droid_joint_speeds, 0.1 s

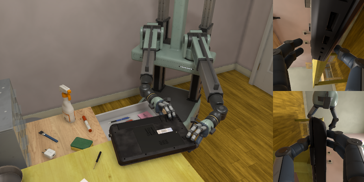R joints -21 80 225 95 -35 -100, 776 265 255, 55 83 -9, 5 8 100, 24, tips 0 -20 145, 12 22 147, -12 21 145. L joints 26 81 265 89 -43 -95, 888 401 256, 95 -29 -13, -12 4 -99, 67, tips 0 42 145, 12 -42 147, -12 -42 147. Torso joints 372. Camera 1652 529 1000, -74 -38 -55, -46 89 1

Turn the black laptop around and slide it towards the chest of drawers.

[0.00, 0.00, 0.000, 0.00, 0.00, 0.00, 0.92, 0.000, 0.000, 0.000, 0.000, 0.000, 0.000, 0.000, 0.000, 0.000, 0.06, 0.00, -0.032, -0.01, -0.06, 0.00, 0.47, 0.000, 0.000, 0.000, 0.000, 0.000, 0.000, 0.000, 0.000, 0.000, 0.000]
